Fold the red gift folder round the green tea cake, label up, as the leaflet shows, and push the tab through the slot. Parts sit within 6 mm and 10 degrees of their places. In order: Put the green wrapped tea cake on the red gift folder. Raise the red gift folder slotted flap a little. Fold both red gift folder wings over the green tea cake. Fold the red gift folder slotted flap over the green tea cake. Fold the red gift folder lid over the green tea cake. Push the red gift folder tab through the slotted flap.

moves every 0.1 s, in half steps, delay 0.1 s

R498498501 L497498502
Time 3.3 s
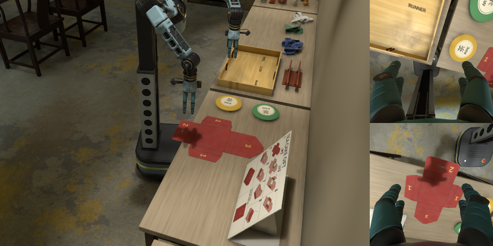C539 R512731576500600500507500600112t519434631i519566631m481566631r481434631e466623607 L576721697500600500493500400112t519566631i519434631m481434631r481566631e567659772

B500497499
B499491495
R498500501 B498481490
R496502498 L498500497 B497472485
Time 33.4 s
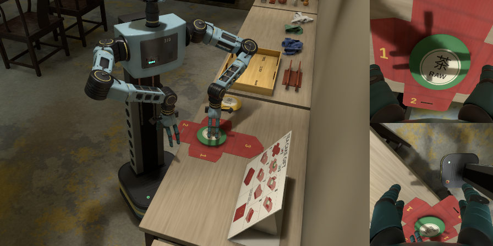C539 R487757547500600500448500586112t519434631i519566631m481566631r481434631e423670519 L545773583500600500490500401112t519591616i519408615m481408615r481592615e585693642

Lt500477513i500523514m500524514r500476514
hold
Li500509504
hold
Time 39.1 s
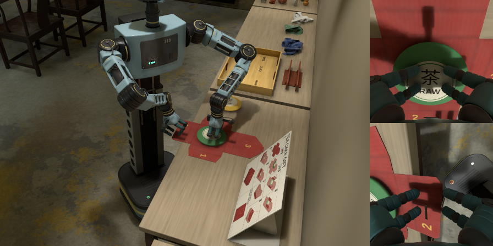C539 R498786581532594489411534531036t519474611i519526611m481526611r481474611e452692530 L547782576500600500467500405036t519526610i519474611m481474610r481526610e583696636

R510506496 L498512501
R511504495
R510500496 Lm500499501r500501501
R507490496 Lt500501501i500499501
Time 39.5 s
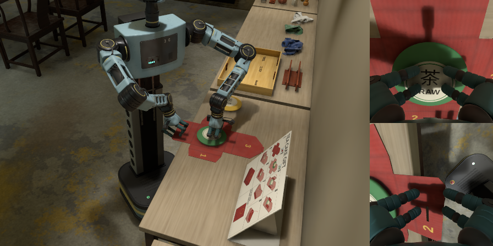C539 R499787581532594488411534531037t519474611i519527611m481527611r481474611e452693531 L547782576500600500467500405036t519526610i519474610m481474610r481526610e583696635

R505480497e505482497
R505470497m500499499 Lr500502502
R508464497i500499499 Lm500498502
R511460495
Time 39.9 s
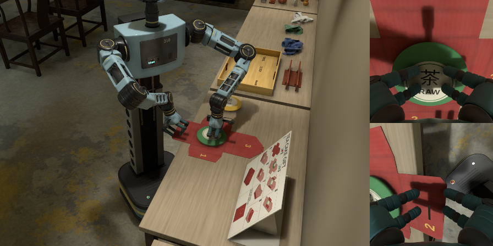C539 R500784580532594489411534531037t519474611i519527611m481527612r481474611e453691530 L547782576500600500467500405035t519526610i519474610m481474610r481526610e583696635

R517458494 Lt500502502i500498502
R523458492m500498498
R529460489 Lr500503502
R533466488i500498498
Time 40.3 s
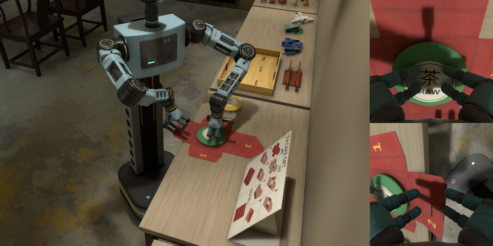C539 R501777580532594489411533531037t519474611i519527611m481527612r481474611e453686529 L547782575500600500467500405035t519526610i519474610m481474610r481525610e583696635

R536472486e510474501 Lm500497503r500503503
R536478486m500498498
R533478488 Lt500503502i500498502r500504503
R519474493
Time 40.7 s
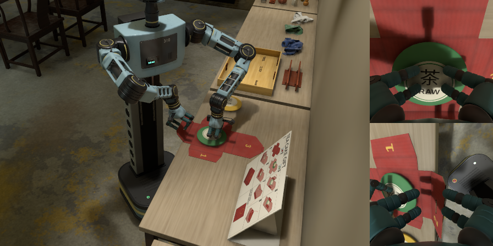C539 R506772578532594489411533531035t519474611i519525609m481525609r481474611e454682529 L547782575500600500467500405036t519526611i519474610m481474610r481525610e583696635

R504470495500504500500i500501501 L498510504
R490472488506514501500m500501501 L499500506498500501500
R482478476512526504500i500501501 L500490507496500500500i500497502
R482484464516536506500i500501501 L504478514492500503500r500504502
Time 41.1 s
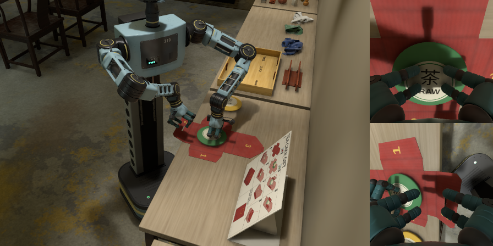C539 R507769577531594489412533533036t519474611i519526610m481525609r481474611e453679528 L547782576500600500467500405036t519526611i519474611m481475611r481526611e583696635

R484486460520542509500m500501501e459490481 L507466522489500502500i500499501m500498501r500501501
R486490456520544509500 L512462530489500502500t500496498i500506497m500506497r500494497
R493492455520544509500 L514464536488500503500t500491495i500513493m500513493r500487493
R498496452520544509500 L518472539489500505500t500487493i500518489m500519489r500481489
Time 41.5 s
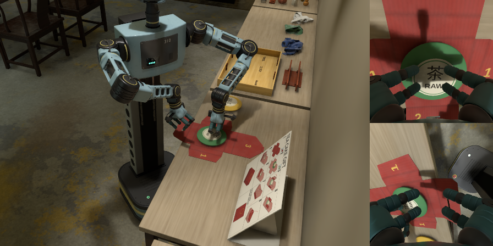C539 R505766571525596492420525554036t519474611i519526611m481526610r481474611e446678525 L549778578499600495467494406039t519528612i519473612m481473612r481528612e585694641

R502498451521544510500 L520478542489500505500t500502500i500497500m500497500r500502500
R508502452521542510500 L521482544490500504500r500508503
R512504452520542509500 L520486546490502504500
R516506454520542509500 L520490546489502505500i500494503
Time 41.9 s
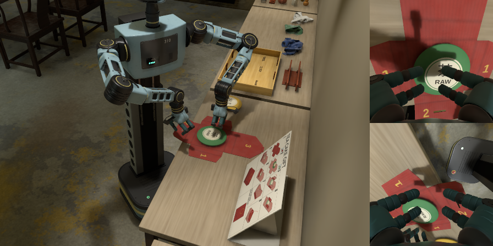C539 R505766563519598498434514574036t519474611i519526611m481526611r481474611e441678523 L552774584497599488468488406027t519523609i519480608m481480608r481520608e587690653

R520508457520544509500 L521494548489500505500
R522512460520544509500 L521496548489500505500
R523514462520544509500 L521500548489500505500
R524518463520544509500e508516505 L521502548489500505500
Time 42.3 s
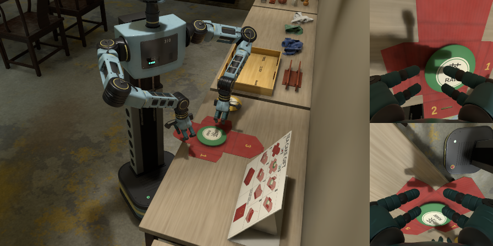C539 R508767556514599505453502588036t519474611i519526611m481526611r481474611e439681522 L555773591494598482468481407036t519526610i519474611m481474610r481526610e586685664

R525520465520544509500e514520507 L521506548488500503500
R526522467520544509500 L521508548488500503500
R527524471520542509500 L520512546489500505500
R528528473520542509500 L519516545489500505500
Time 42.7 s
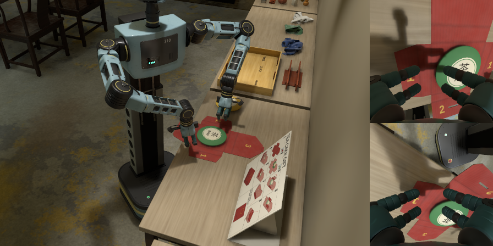C539 R513771550510598514479488597036t519474611i519526611m481526611r481474611e440684523 L559774600492596475468473409036t519526610i519474611m481474610r481526610e584681674

R524532475520542509500 L521520544490500504500
R524534478520544509500 L519524540490500504500
R520536480517544508500 L518530539492500503500
R516540485517544508500 L513536532
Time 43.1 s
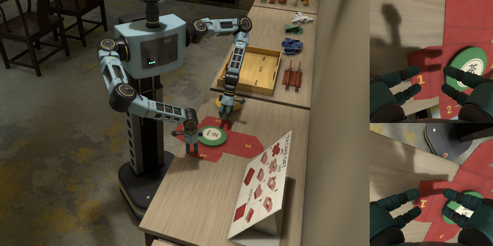C539 R517776546509597523503476597036t519474611i519526611m481526611r481474611e443689526 L563777606489595469469468411036t519526610i519474611m481474610r481526610e582677681

R514542489517542508500 L509538525
R509538492516538506500 L504534517
R504532495513530506500 L501526509
hold
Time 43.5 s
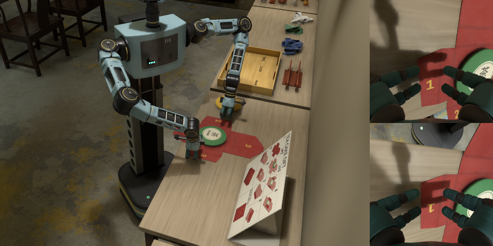C539 R520782545510595529523469592036t519474611i519526611m481526611r481474611e446695529 L564782610489594468469466411036t519526610i519474611m481474610r481526610e581678682

hold
R498502501502504499500
hold
hold
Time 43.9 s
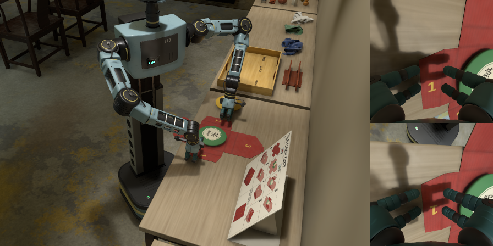C539 R520784544511594532531466589036t519474611i519526611m481526611r481474611e446697529 L565784610489594468469466411036t519526610i519474611m481474610r481526610e581678681

R499506506 L500506500500498500500
R499512510500502500500 L501514497
R501512513 L498514494499498498500
R502508515 L495510489499498498500
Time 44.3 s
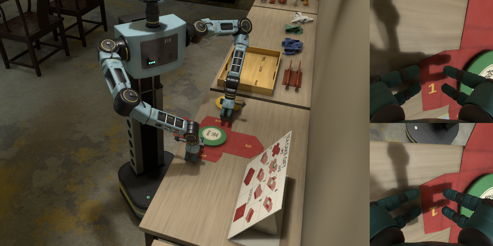C539 R521785545512594532532466588036t519474611i519526611m481526611r481474611e446698530 L565785610489594468470466411036t519526610i519474611m481474610r481526610e582679680

R502504515 L492504488
R500500512 L494500490
R501492509 L496494493
R501484509 L496484493m500499501
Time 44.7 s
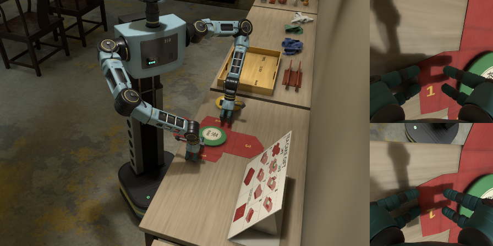C539 R521786547512594532532466588037t519474611i519526611m481526611r481474611e447698530 L565786609490594468470466411036t519526610i519474610m481474610r481526610e582680679

R502476511 L495476492i500499500
R502470511 L492468488
R504466517 L490466485
R506466520i500499500m500499500r500501500 L488466481i500501499
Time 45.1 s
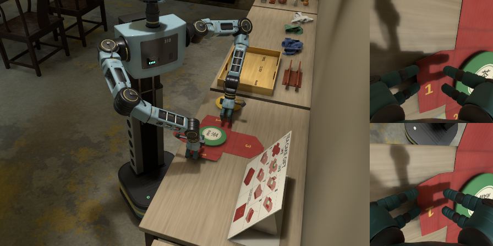C539 R521783547512594532533466588038t519472612i519526611m481526611r481473611e446697529 L565783608490594468470467411038t519526610i519473612m481472612r481526610e582679680

R507468526t500503498i500496498m500496498r500504498 L487468475m500502498
R511472531t500504498i500495498m500495498r500506498 L486470471m500503497
R512476533 L483474466i500502498
R512482533t500504498r500504498 L485480465i500501499m500504496
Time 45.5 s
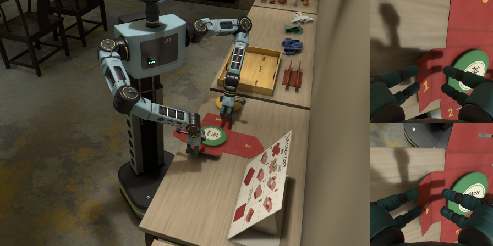C539 R522778550511594531533467588034t519473611i519524610m481524609r481475610e446694528 L564778606490594468470467411037t519526610i519473611m481472612r481526610e582678681

R512488533 L485486465m500502498
R509490530t500501500i500501500m500501500r500501500 L488488470
R506482517t500499501i500502501m500502501r500499501 L492482484m500498502
R497474499t500498502r500498502 L497474502t500504503i500496504m500494506r500504503
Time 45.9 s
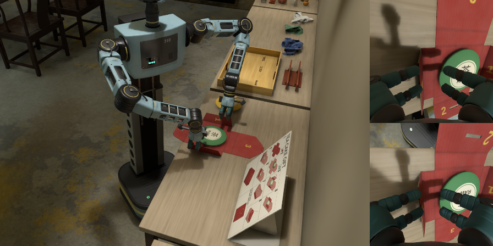C539 R524775555511594532532466588029t519477608i519522609m481522609r481478608e448693528 L562775601490594468470467411036t519526610i519474610m481477607r481526610e582679679

R488470474510500496500t500497503i500504503m500504503r500496503 L506470527492500503500t500508507i500489509m500488511r500508507
R478470455515500493500t500498501i500503501m500503501r500497501 L511472547484500505500t500503503i500493506m500494506r500504503
R474480445521500492500t500487511i500516514m500516514r500484514 L515480557478500507500t500511512i500484516m500485516r500514516
R475490447522500490500t500480519i500522520m500522520r500478520 L515488552477500508500t500509509i500491509m500490509r500510510
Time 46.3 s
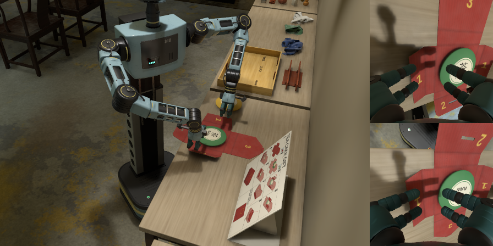C539 R523770551513592536532461587035t519474611i519525611m481525611r481475611e445691527 L563771605488592464471462412049t519532615i519466617m481468616r481531615e580675683

R484510460521500492500t500483518 L508502531480500506500t500517514i500488512m500486513r500515514
R492526479516500495500m500512510 L500514504484500505500t499507508i500496506m500494507r500506507
R500532500510500496500t500496504 L492518479t499512505i500486504m500485505r500515505
R504530514t500498501 L487516465494500502500t499519502i500479502m500479502r500521502
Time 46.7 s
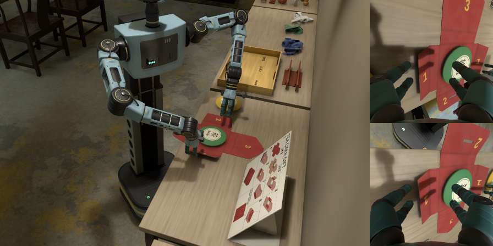C539 R520772545517587546530451582075t519455630i519546630m481546630r481454630e440695526 L564771609485587454472452417076t519547630i519454630m481454630r481545630e576670689

R504520517 L488510470t500518501i500481501
Lt500512500
hold
Lt500501500
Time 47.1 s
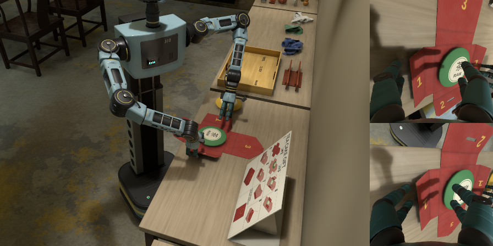C539 R521775547517587547530450581078t519453631i519547631m481547631r481453631e441697528 L563773604484587452472450418112t518565631i519435631m481435631r481565631e579673686

hold
hold
R502498515 L492498479500502500500
R508496531500498500500 L483498459501504502500
R513492542494498502500 L479494449506504498500
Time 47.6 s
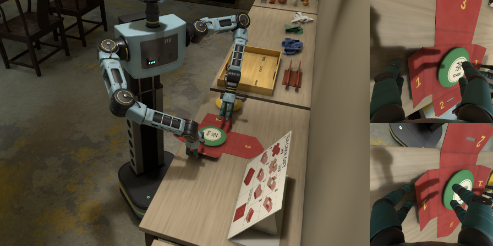C539 R522775548517587547530450581078t519453631i519547631m481547631r481453631e442697528 L563773604484587452472450418112t518566631i519434631m481434631r481566631e579674686

R514488544490498504500 L480490451512504497500
R511486540484500505500 L482486457515502493500
R509488537483500506500 L484488463516500495500
R508490535483500506500 L485490465517500494500
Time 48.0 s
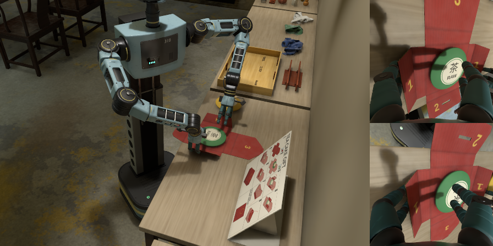C539 R524774554515589543530454584078t519453631i519547631m481547631r481453631e444696528 L560772596484589457470455416112t518566631i519433631m481433630r481566631e582678680

R511488536483500506500 L484492463517500494500i500502500m500502501
R513482539484500505500 L483486459515500493500e518518443
R515476545486500504500r500501501 L481478455513500494500
R515474550488500503500r500502501 L479476452511500495500i500502501m500503501
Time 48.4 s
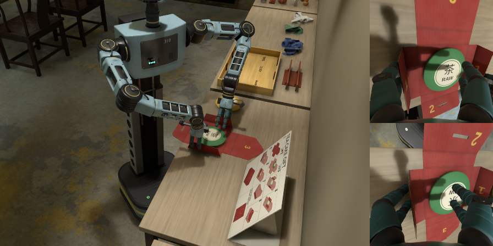C539 R526772560512594533532465588079t519452631i519547631m481547631r481452631e449692529 L558770590487594467468465412112t518566631i519433630m481433631r481566631e585682673

R516476554490500504500 L479478449510500496500
R518484555492500503500 L478486447510500496500
R516492554492500503500r500503500 L478492447508500495500i500503501m500504502
R515502550492500503500t500502500r500504500 L477502449511500495500i500503501
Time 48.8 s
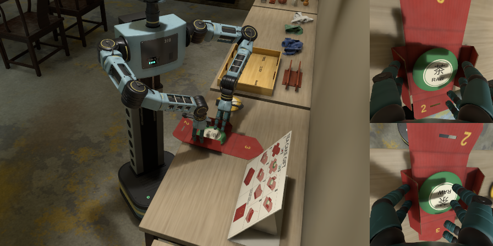C539 R529769568510596528533471590079t519452631i519547631m481547631r481451631e454689531 L555767582489596473468471410112t518566631i519433631m481433631r481566631e587684663

R512508545 L479512452513500494500
R510512534 L482522461521500492500
R505512523 L487530473529500489500i500502501
R501512513500500500500 L491534482534500486500
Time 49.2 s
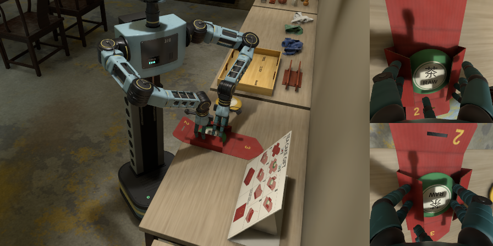C539 R531770574509597525533474591077t519454631i519547631m481547631r481453631e460688534 L553770575493598482467480408112t518566631i519435631m481434632r481566631e588688651

L492534488534500486500
R498506504t500499500 L493524493524500489500
R498504501 Li500500501
L497504499505500497500i500500501m500501500
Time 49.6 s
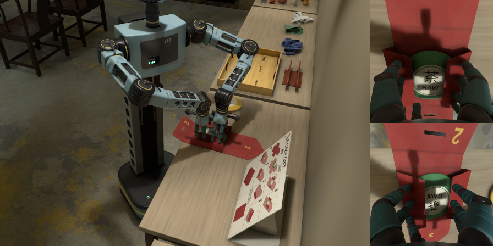C539 R532771576509597524533474591077t519454631i519547631m481547631r481456631e461689535 L552774573499600498466497406112t518566631i519435632m481435632r481566631e585691637

Rr500498500 Li500499500
Rr500497500
Lm500501500
Rr500496500 Li500500499m500501500
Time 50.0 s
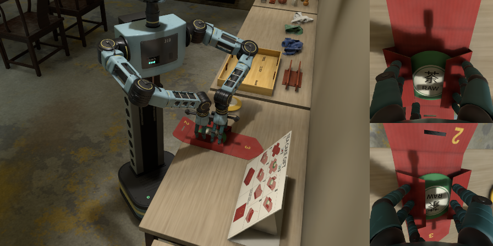C539 R532771576509597524533474591078t519453631i519547631m481547631r481456631e461690536 L552775573500600500466500406112t518566631i519434632m481435631r481566631e585692636

R496496500497498499500r500495500
R490476499493492500500 Lm500501500
R479456497483484499500r500496500 Lt500501500
R462442493476476499500r500499500
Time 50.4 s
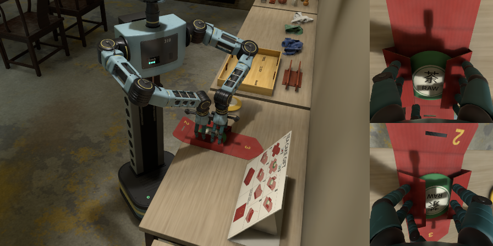C539 R531770575508597522531476592078t519453631i519547631m481547631r481452631e461689535 L552775573500600500466500406112t518566631i519434631m481434631r481566631e585692636

R446442490471472499500r500501500 L497502499m500501501
R430450488471470499500e479430475 L496502498
R421458484469470501500 Lr500499501
R414468484469468501500 L495502496t500499500
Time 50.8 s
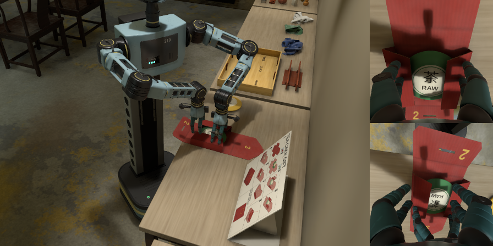C539 R524762574507599510519488598078t519453631i519547631m481547631r481452631e459679532 L552775573500600500466500406112t518567631i519434631m481434631r481566631e585692636

R410478482469468501500
R408490483469468501500 L495502496
R407498484469470501500
R407508484468470502500 L497502495
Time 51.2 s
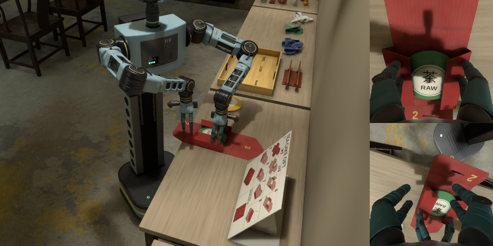C539 R511758571508600495502505600078t519453631i519547631m481547631r481452631e454670529 L552775572500600500466500406112t518566631i519434631m481433631r481566631e585692635

R408518485468470502500 Li500501501
R413530487468468502500 Lt501500500
R420544490468468502500e504518500 L496504498m500503501
R432558494469468501500e508554502 L496504498e497504495
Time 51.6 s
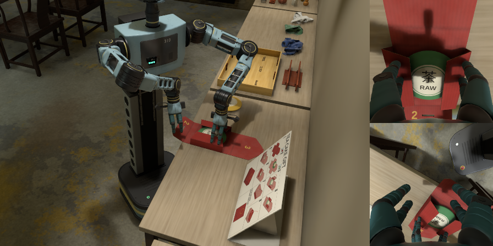C539 R495761567511597477483524595078t519453631i519547631m481547631r481453631e452667527 L551774572500600500466500406112t519566631i519434631m481433631r481566631e585692635

R448568500469470501500e508584505 Le498500494
R467570504473472498500e508598512
R484564508476476499500e510590515
R493544507e507564515 Lt499500500
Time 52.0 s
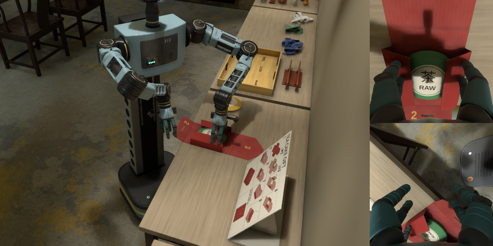C539 R488771567515592464468539586078t519453631i519547631m481547631r481453631e453677528 L551775571500600499466499406112t519566631i519434631m481434631r481566631e585692634

Lr500500499
hold
hold
hold
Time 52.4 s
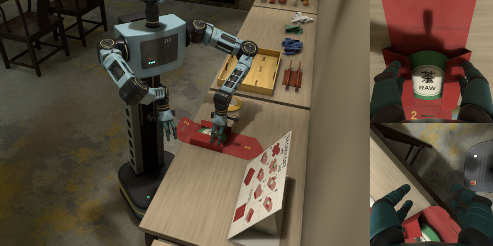C539 R487775567517590460464543582078t519453631i519547631m481547631r481453631e454685530 L551775571500600499466499406112t518566631i519434631m481434631r481566631e585692634

R498500501
R498500501499500498500 Lt500499500m500501500
R506504498495500496500 Lr500499501
R520508494488500496500
R536504489488500496500 L497502499
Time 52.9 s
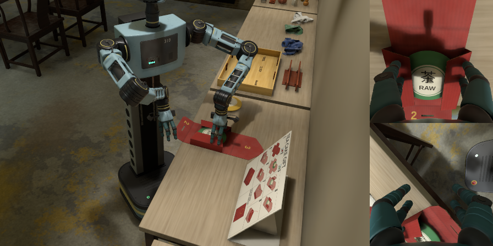C539 R488776567518589459464545582078t519453631i519547631m481547631r481453631e454685530 L551775571500600500466500406112t518566631i519434631m481434631r481566630e585692634

R547496484493500497500
R553482478503500501500 Lt500499501i500501500r500499501
R557470473512500504500 L496502498
R555458472521500508500
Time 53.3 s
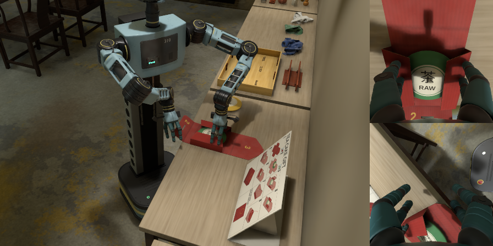C539 R495775565519588456464547580078t519453631i519547631m481548631r481453631e457685532 L551775571500600500466500406112t518566631i519434631m481434631r481566631e585692634

R554450470529500512500
R556452469536500515500
R561458466539500516500 L498504501m500500501
R570470465541500516500m500498501
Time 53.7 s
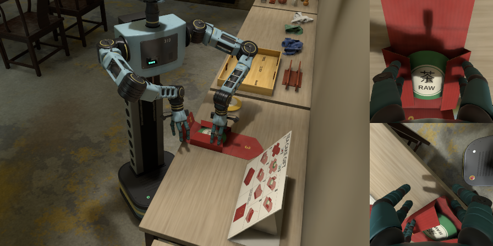C539 R503769561513594468462535586078t519453631i519547631m481548631r481453631e453679528 L551774571500600499466499406112t518566631i519434631m481434631r481566631e585692634

R576482463543500515500
R579498464543500515500m500496501
R581514463542500514500 Lt501499500
R574530467539502513500m500495500 Lm500501500
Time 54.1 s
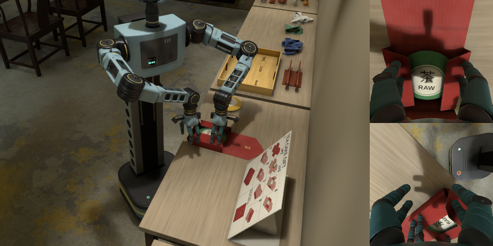C539 R516766555502600493459507591078t519453631i519547631m481549631r481453631e452679528 L551774571500600499466499406112t518566631i519434631m481434632r481566631e585692634

R561542473535502513500 Li500499500
R540546481528502511500 Li500499500r500499500
R521544489520500506500 Li500500501
R507540496511500502500m500495500 Lt499500500i500501500
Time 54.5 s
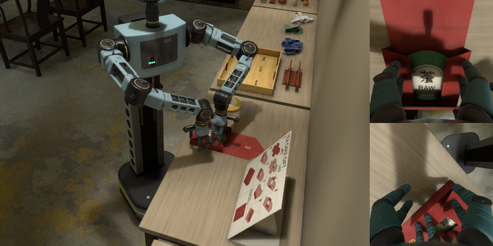C539 R524771551494599511460488591078t519453631i519547631m481548631r481453631e458687533 L551775571500600500466500406112t519566631i519434631m481434631r481566631e584692634

R500532500
R498522501m500494500
hold
Rm500494501
